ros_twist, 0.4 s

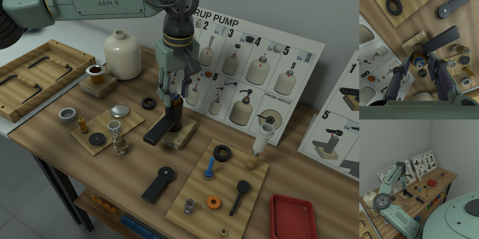R 781 -129 154, 0 0 -100, -91 41 0, 43. Camera 384 -428 589, 56 39 -73, 62 -78 5

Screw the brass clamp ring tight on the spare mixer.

twist: {linear: {x: 0.000, y: -0.001, z: 0.001}, angular: {x: 0.00, y: 0.00, z: 1.24}}
gripper: {position: 0.043}
